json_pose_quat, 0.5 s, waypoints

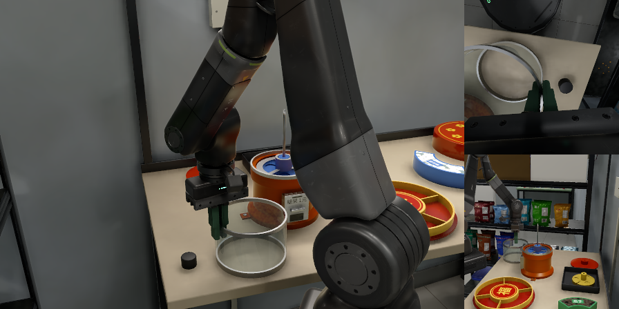R 355 -165 883, 0 0 -100, 65 76 0, 4. Camera 35 536 1364, 35 -86 -38, -93 -37 -3
{"arm": {"position": [0.355, -0.165, 0.883], "rotation": [0.000, 0.346, 0.938, 0.000], "gripper": 0.004}}

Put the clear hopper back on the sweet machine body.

{"arm": {"position": [0.348, -0.179, 1.025], "rotation": [-0.001, 0.228, 0.974, 0.000], "gripper": 0.000}}
